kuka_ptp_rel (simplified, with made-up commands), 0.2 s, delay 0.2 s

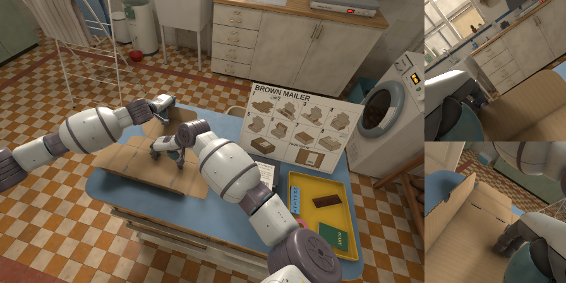R joints 82 35 -68 95 82 -60 -32, 696 4 22, 0 1 -100, 15 99 1, 96, tips 21 0 153, 30 116 155, 6 116 154. L joints 78 27 -60 81 13 -55 55, 947 97 34, 33 0 -95, -94 3 -33, 30, tips 25 -24 133, 24 -94 136, 8 -54 93. Torso joints 449. Base. Camera 309 -257 730, 60 12 -79, 26 -97 5

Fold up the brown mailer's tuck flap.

R: GRIP(81.2)
R: SET_thumb({thumb_x 0.1, thumb_y -1.1, thumb_z 0.0})
L: PTP_REL {A1 0.72, A2 0.52, A3 0.28, A4 1.19, A5 5.28, A6 -4.15, A7 -2.57}
L: GRIP(26.5)
L: SET_thumb({thumb_x -1.1, thumb_y -0.3, thumb_z 0.0})
L: SET_index({index_x 0.3, index_y 1.7, index_z 0.4})
